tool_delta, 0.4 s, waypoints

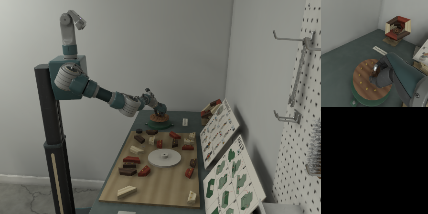R -8 704 1743, -12 89 45, 97 1 25, 10, tips 15 30 124, 15 65 125, 6 45 63, -10 43 56, -22 42 51. Base. Camera 1648, 0 35 94, 100 0 0

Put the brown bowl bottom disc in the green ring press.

R486500527500500500490t502514496i502488496m500500500r500500500l501499500 B500500500
